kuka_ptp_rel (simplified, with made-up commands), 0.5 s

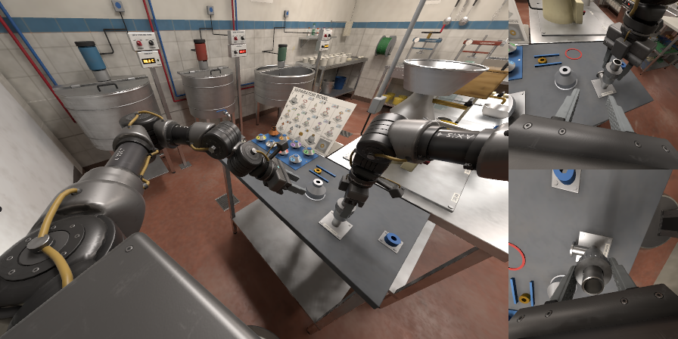R joints 111 -6 -124 72 -61 30 -106, 581 -16 110, 0 0 -100, -99 -11 0, 57. L joints 87 54 -87 132 -40 -25 -73, 524 140 178, 55 -61 -57, -74 -67 1, 49. Torso joints 747. Base. Camera 121 46 572, 64 42 -65, 55 -84 0

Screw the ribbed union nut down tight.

R: PTP_REL {A1 -3.77, A2 1.24, A3 8.03, A4 -3.05, A5 -9.08, A6 -4.92, A7 54.63}
R: GRIP(46.8)
L: PTP_REL {A1 0.26, A2 -0.01, A3 0.05, A4 0.02, A5 -0.20, A6 0.16, A7 0.28}
SET_torso({t1 -1.6})
